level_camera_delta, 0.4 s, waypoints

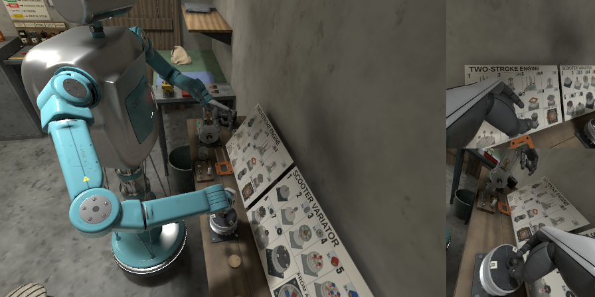R 45 710 471, 0 100 -1, 50 1 87, 12, tips 15 28 124, 15 66 126, 7 42 70. L 38 605 821, 14 67 -73, -98 0 -19, 15, tips 15 -26 124, 15 -69 125, 6 -44 74. Base. Camera 836, 4 66 75, 100 -6 0

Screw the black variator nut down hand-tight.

R501501502501406500500t500500500i500500500m500500503 L500500500500500500499t500500500i500500500m500500500 B500500500
